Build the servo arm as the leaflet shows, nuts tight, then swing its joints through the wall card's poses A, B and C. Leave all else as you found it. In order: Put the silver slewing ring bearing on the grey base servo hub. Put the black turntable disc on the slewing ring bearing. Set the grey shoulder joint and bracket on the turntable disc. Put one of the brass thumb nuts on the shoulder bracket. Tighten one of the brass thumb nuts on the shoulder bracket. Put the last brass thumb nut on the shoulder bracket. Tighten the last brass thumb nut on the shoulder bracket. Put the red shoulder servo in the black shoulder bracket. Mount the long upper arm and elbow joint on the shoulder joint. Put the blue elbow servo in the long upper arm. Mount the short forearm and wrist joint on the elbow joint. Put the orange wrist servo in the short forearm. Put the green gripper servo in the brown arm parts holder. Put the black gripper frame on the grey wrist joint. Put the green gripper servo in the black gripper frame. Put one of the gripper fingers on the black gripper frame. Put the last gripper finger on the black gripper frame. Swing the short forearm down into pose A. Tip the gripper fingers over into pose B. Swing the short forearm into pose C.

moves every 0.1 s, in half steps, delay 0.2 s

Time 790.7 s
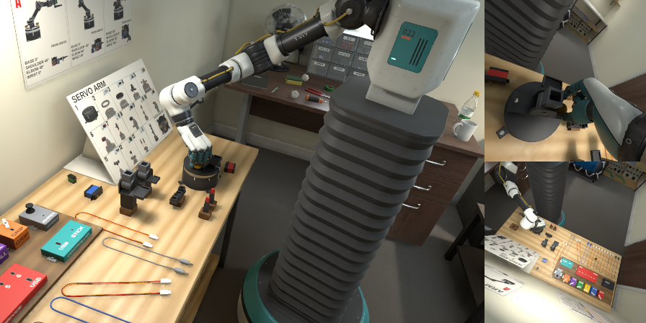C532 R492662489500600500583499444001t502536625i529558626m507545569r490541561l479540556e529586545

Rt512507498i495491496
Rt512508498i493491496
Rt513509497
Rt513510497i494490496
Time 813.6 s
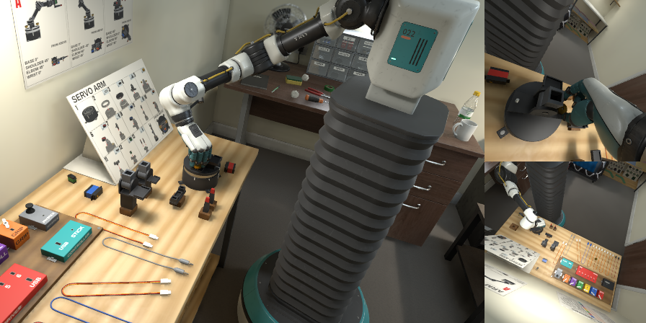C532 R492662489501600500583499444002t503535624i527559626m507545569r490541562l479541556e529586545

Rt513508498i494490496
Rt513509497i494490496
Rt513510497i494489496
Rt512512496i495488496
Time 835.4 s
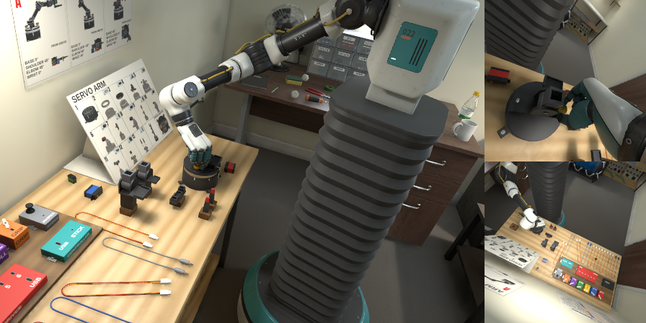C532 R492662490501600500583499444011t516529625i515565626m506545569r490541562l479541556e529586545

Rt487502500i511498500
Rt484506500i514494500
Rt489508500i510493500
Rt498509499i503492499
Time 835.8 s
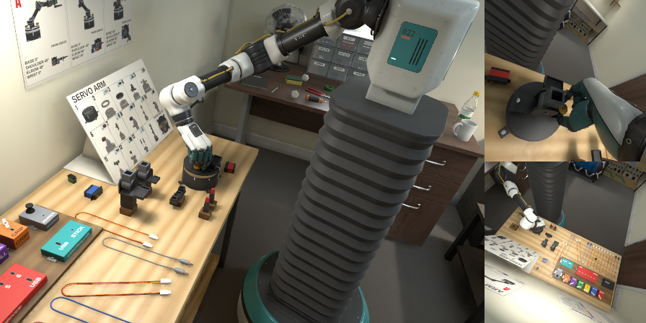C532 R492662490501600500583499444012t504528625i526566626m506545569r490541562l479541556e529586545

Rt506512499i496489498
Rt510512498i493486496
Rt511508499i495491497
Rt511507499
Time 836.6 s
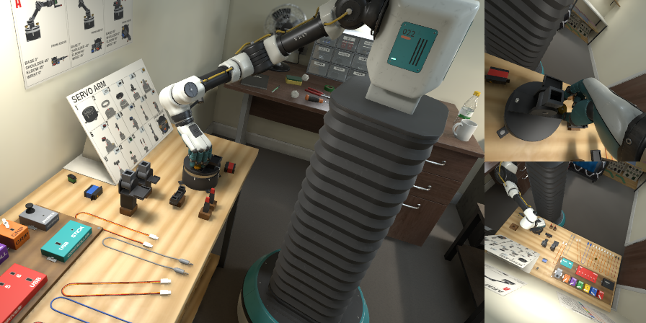C532 R492662489501600500583499444003t504534624i525560626m506545569r490541562l479541556e529586545

Rt513511496i495490496
Rt512512496i495489496
hold
Rt505499500i497501500
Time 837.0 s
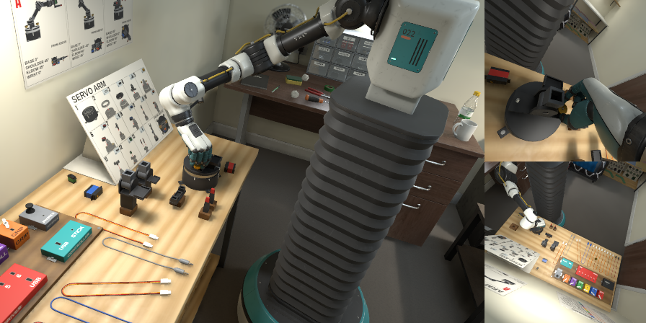C532 R492662490501600500583499444009t512531624i518563625m506545569r490541562l479541556e529586545

Rt503496500i499504500
Rt502496500i500505500
Rt497497500i504503500
Rt490500500i510500500
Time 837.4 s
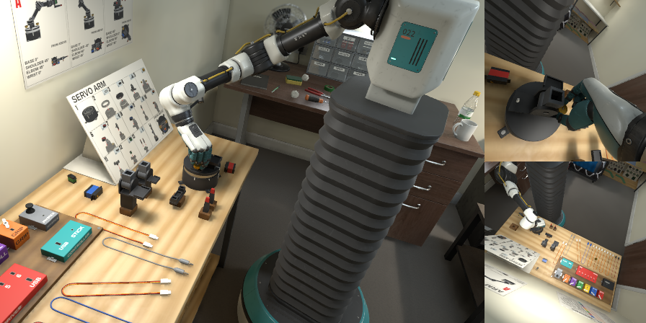C532 R492662490501600500583499444013t516528624i515566626m506545569r490541562l479541556e529586545

Rt485505500i514495500
Rt486508500i513493500
Rt493509500i505492500
Rt503510499i498490498
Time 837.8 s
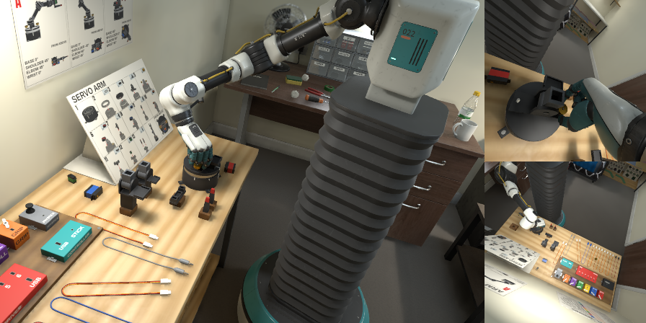C532 R492662490501600500583499444012t504528625i528565626m506545569r490541562l479541556e529586545

Rt509512498i493487496
Rt512508499i494489497
hold
Rt511507499i495491497
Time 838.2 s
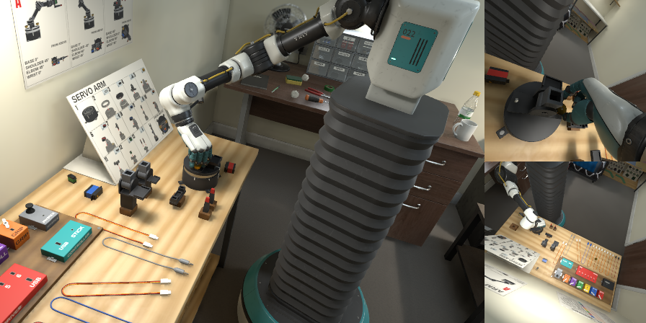C532 R492662489500600500583499444000t502537624i528558625m506545569r490541562l479541556e529586545

Rt511507498i494491496
Rt512508498i493491496
Rt513509497i494491496
Rt513510497i494490496
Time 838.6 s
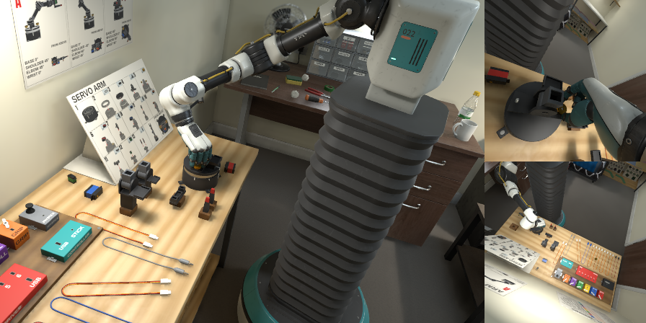C532 R492662490501600500583499444005t505533624i523561626m506545569r490541562l479541556e529586545

Rt513512496
Rt511513496i497488496
Rt506500500i497501500
Rt504498500i498503500
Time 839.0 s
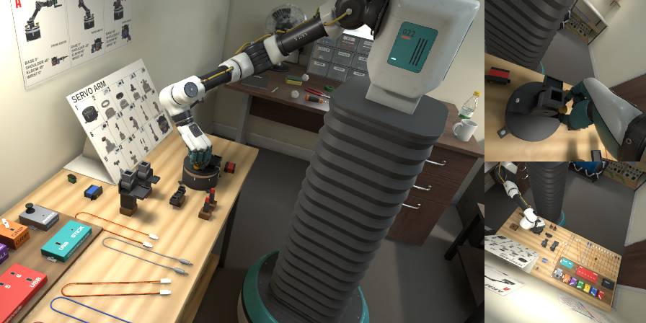C532 R492662490501600500583499444009t513530625i517563626m506545569r490541562l479541556e529586545

Rt502496500i499505500
Rt499496499i501503499
Rt492498500i507501500
Rt487503500i513497500
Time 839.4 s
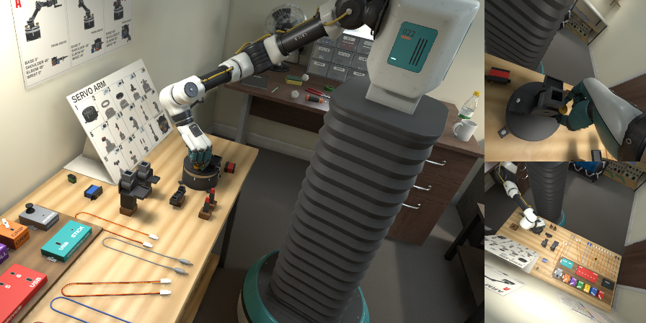C532 R492662490501600500583499444015t516527624i515568626m506545569r490541562l479541556e529586545

Rt485507500i514494500
Rt491509500i509492500
Rt499510500i501491499
Rt507512499i495488497
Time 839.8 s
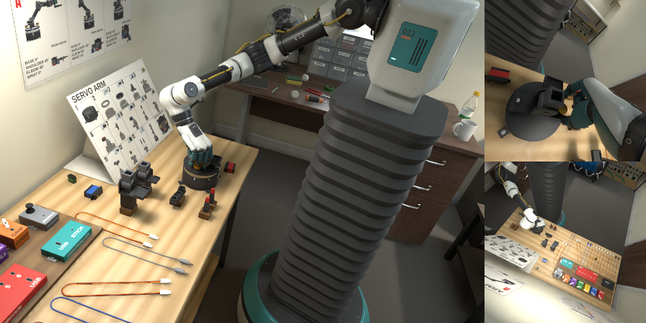C532 R492662489500600499583499444006t500533625i531562626m506545569r490541562l479541556e529586545

Rt510512498i493486496
Rt511507499i495491497
Ri495492497
Rt512507498i495492496
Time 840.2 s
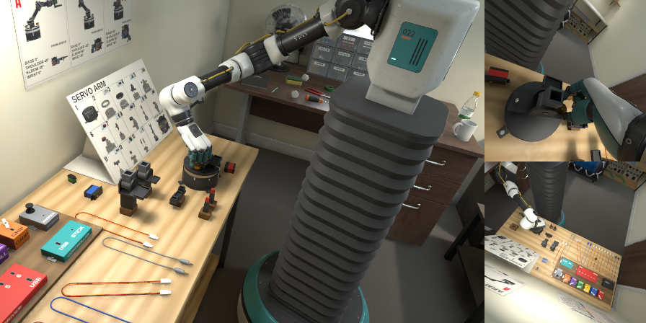C532 R492662489501600500583499444000t502536624i528558625m506545569r490541562l479541556e529586545

Rt512507498i494492496
Rt513508497i494491496
Rt513509497i493491496
Rt513510497
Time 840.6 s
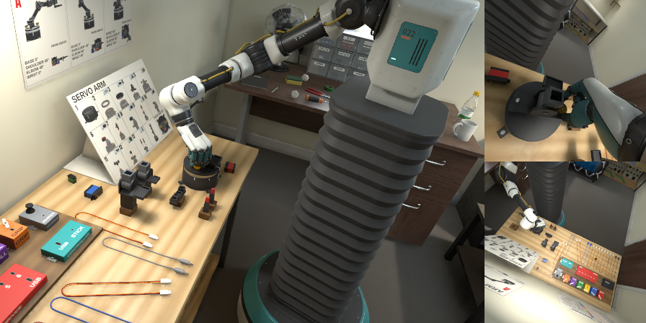C532 R492662490501600500583499444005t506533624i523561625m506545569r490541562l479541556e529586545

Rt513512497i496489497
hold
Rt508498500i497502500
Rt508495500i498505500
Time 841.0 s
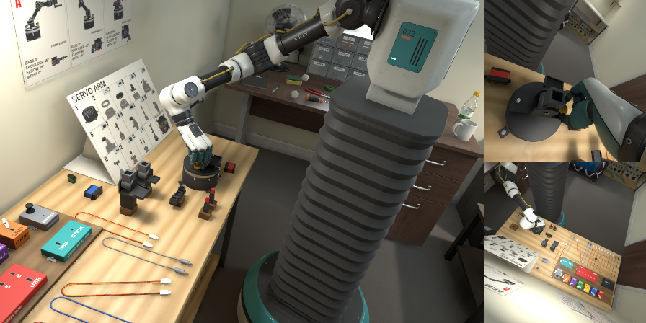C532 R492662490501600500583499444008t509531624i517563626m506545569r490541562l479541556e529586545

Rt506495500
Rt497498500i504503500
Rt488501500i510499500
Rt485506500i514495500
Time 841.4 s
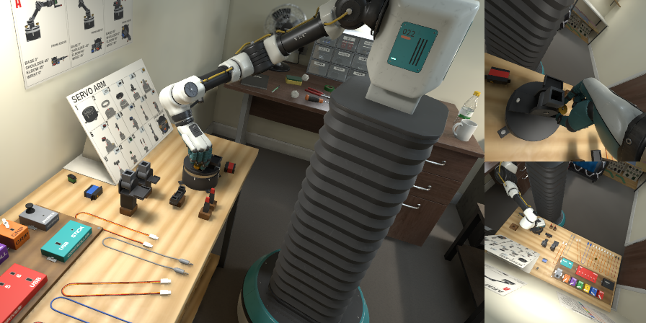C532 R492662490500600500583499444015t515526624i516568626m506545569r490541562l479541556e529586545

Rt487508500i512493500
Rt496509500i505492499
Rt505511499i497489498
Rt510512498i493486496
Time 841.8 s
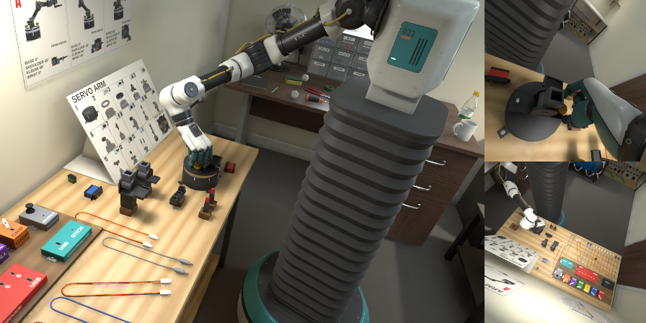C532 R492662489500600499583499444006t499533625i531562626m506545569r490541562l479541556e529586545

Rt511507499i494490497
hold
Rt512506499i495491496
Ri494491496
Rt513507498i493491496
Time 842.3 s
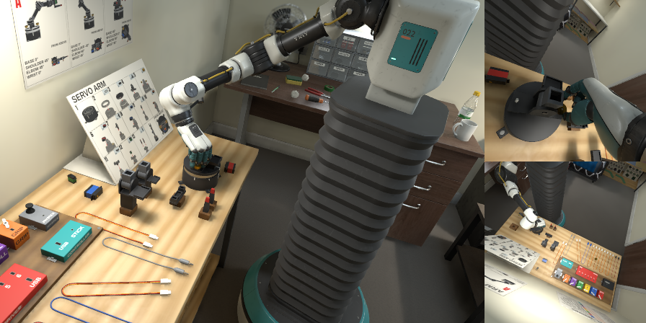C532 R492662489501600499583499444000t502536624i528559626m506545569r490541562l479541556e529586545

Rt514507497i493491496
Rt515508497i494490496
Rt516508497
Ri498490497
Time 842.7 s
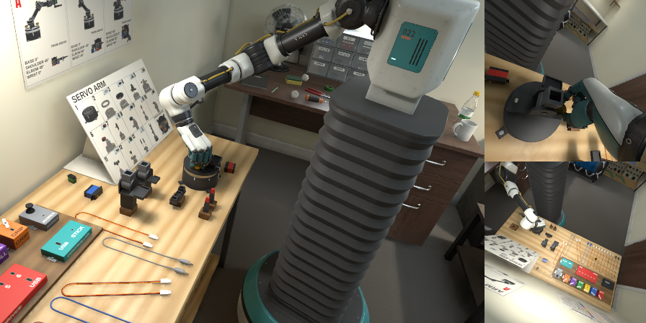C532 R492662489501600499583499444003t504535623i519561625m506545569r490541562l479541556e529587544

Rt512508498
Rt512502500i499496499
Rt511494502i498504500
Rt511492502i498507500
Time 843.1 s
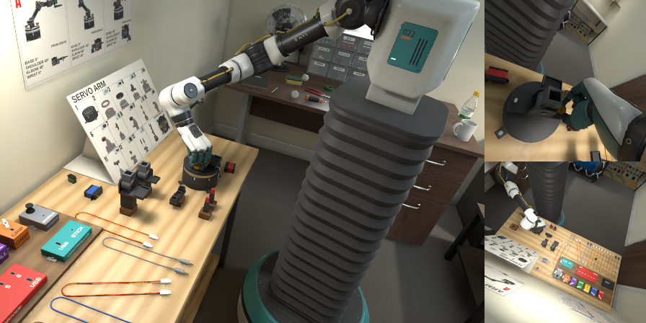C532 R492662489501600499583499445005t506534622i516562625m506545569r490541562l479541556e529587544

hold
Rt502497500i500502500
Ri501501500
Rt499499500
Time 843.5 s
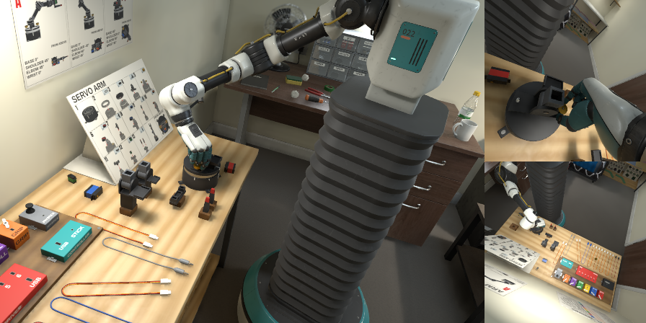C532 R492662490501600500583499444015t516526624i514568625m506545569r490541562l479541556e529586545

Ri499500500
Ri499500500m500499504r500500502l500499501
Rr500499503l500498503
Rm500499504r500499503
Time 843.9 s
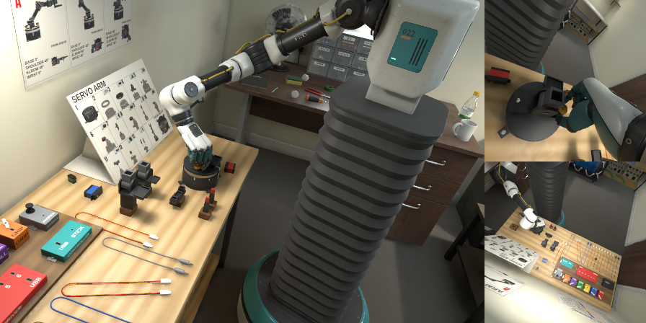C532 R492662490501600500583499444017t516525624i515569625m506545570r490541562l479541556e529586545

R502496499500496500500
R502498499500490500500t499499500
R500498498500482500500
R500498498500476500500i500501500
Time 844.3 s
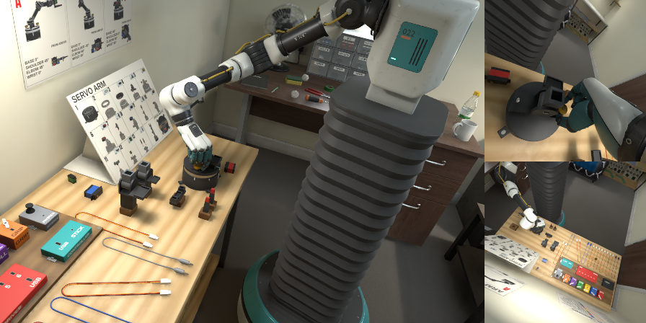C532 R492662490501600500584499446016t516525624i515569625m506543574r490540566l478539559e529587544

R502498499500472502500
R502498499500472502500
R502498499500478500500
R502498499502484500500
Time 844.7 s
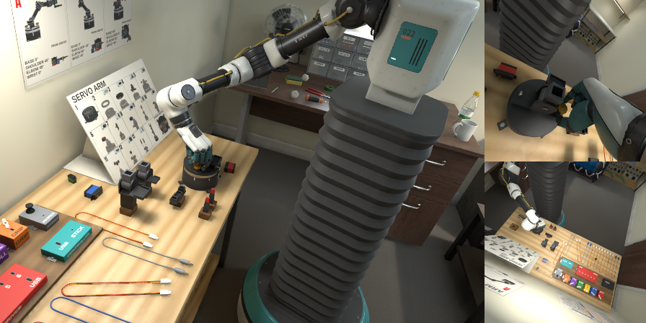C532 R492662490500600499592500461017t515524624i515570626m506543574r490540566l478539559e529589538

R502498500502490500500
hold
hold
hold
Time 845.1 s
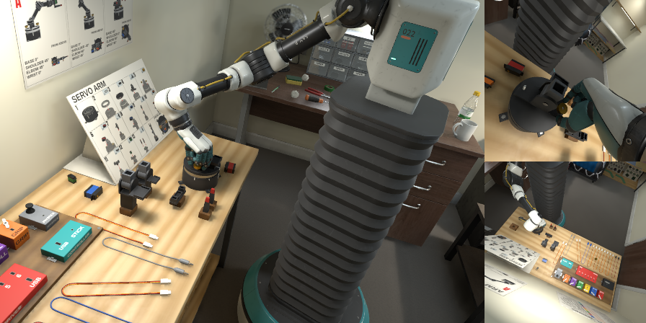C532 R492662490500600500596500470018t515524624i515570626m506543574r490540566l478539559e530591535

Rt500510500i501490500
R502496499t501505499i501495499
Rt500502500i500497500
Rt500503499i500494499
